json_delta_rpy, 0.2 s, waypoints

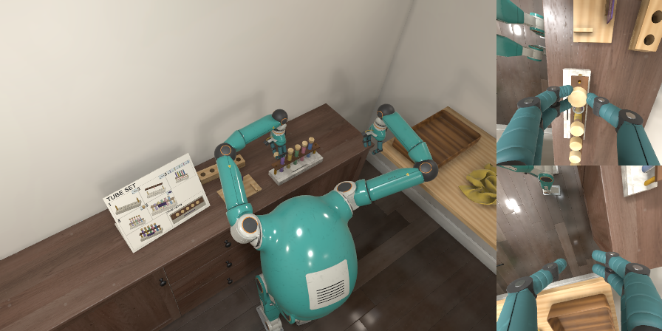R 302 -495 1038, 1 0 -100, 100 0 1, 38, tips 0 -28 145, 12 27 146, -12 27 147. L 466 -75 992, -4 0 -100, 98 21 -4, 17, tips 0 17 145, 12 -17 146, -12 -17 146. Base. Camera -608 517 2382, 59 -24 -77, -36 -93 2

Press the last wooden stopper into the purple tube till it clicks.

{"right": {"position": {"x": 0.1, "y": 0.1, "z": -0.1}, "rotation": {"roll": 0.1, "pitch": 0.0, "yaw": 0.0}, "thumb": {"thumb_x": 0.0, "thumb_y": -0.1, "thumb_z": -0.3}, "index": {"index_x": 0.0, "index_y": 0.5, "index_z": 0.1}, "middle": {"middle_x": 0.0, "middle_y": 0.0, "middle_z": 0.1}}, "left": {"position": {"x": 7.8, "y": -34.9, "z": 2.3}, "rotation": {"roll": -0.4, "pitch": -0.3, "yaw": 0.0}, "grip": 0.02, "thumb": {"thumb_x": 0.0, "thumb_y": -27.1, "thumb_z": -13.4}, "index": {"index_x": 0.0, "index_y": 21.5, "index_z": -9.5}, "middle": {"middle_x": 0.0, "middle_y": 22.4, "middle_z": -9.5}}, "base": {"forward": 0.0, "left": 0.1, "turn_left": 0.0}}
